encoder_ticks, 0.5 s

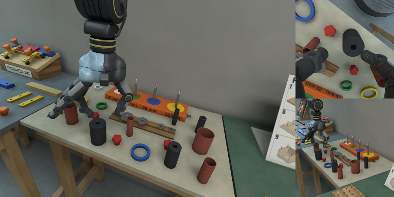R joints 58 22 26 139 -23 24 -121, 402 -236 123, -1 1 -100, -31 95 2, 59, tips 0 -42 176, 30 124 157, 0 40 178, -30 124 157. Torso joints 570. Camera 49 -370 384, 87 2 -49, 9 -99 12
2706,2300,2338,3625,1791,2319,671,59,0,-42,176,30,124,157,0,40,178,-30,124,157,570

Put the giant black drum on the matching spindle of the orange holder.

2685,2305,2332,3645,1779,2296,689,58,0,-42,176,30,124,157,0,39,178,-30,124,157,570
